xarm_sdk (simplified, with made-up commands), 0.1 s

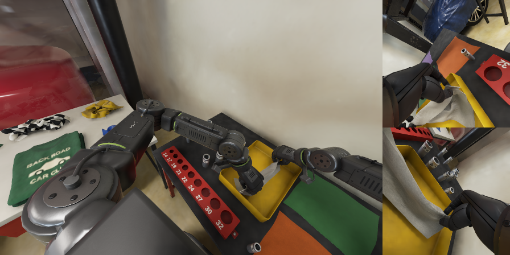R 591 -76 124, 25 -6 -97, 26 97 0, 0, tips 11 30 104, 14 42 105, 6 38 53, -9 36 47, -19 35 42. L 386 -6 145, 17 -5 -98, 26 97 0, 0, tips 12 -32 103, 15 -45 104, 6 -38 52, -8 -36 47, -18 -35 43. Base. Head 36 44. Camera 121 48 629, 58 43 -69, 59 -81 0
right.set_servo_cartesian([591.1, -76.3, 123.9, 179.8, 14.8, 164.8])
right.set_gripper_position(0)
right.move_thumb(10.7, 29.7, 104.1)
right.move_index(14.2, 42.1, 105.0)
right.move_middle(5.6, 37.7, 53.0)
right.move_ring(-9.0, 35.9, 47.0)
right.move_little(-18.6, 34.8, 42.4)
left.set_servo_cartesian([385.9, -5.7, 145.1, -179.9, 10.1, 165.2])
left.set_gripper_position(0)
left.move_thumb(12.4, -32.1, 103.4)
left.move_index(14.7, -45.2, 104.4)
left.move_middle(5.8, -37.8, 52.4)
left.move_ring(-8.1, -36.1, 47.0)
left.move_little(-18.2, -34.6, 42.9)
base.move(0.0, 0.0, 0.0)
head.move(36.2, 43.6)

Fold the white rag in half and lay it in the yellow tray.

right.set_servo_cartesian([600.8, -82.8, 110.0, 179.8, 15.0, 164.7])
right.move_thumb(13.7, 44.6, 99.0)
right.move_index(16.2, 29.3, 98.6)
right.move_middle(5.6, 37.5, 53.3)
right.move_ring(-9.1, 35.8, 46.9)
right.move_little(-18.4, 34.8, 42.4)
left.set_servo_cartesian([392.9, -18.9, 135.5, -179.8, 10.3, 165.2])
left.move_thumb(14.3, -43.3, 99.0)
left.move_index(16.1, -33.3, 99.3)
left.move_ring(-8.2, -35.5, 46.9)
left.move_little(-18.0, -34.6, 42.9)
base.move(0.0, -0.1, 0.0)
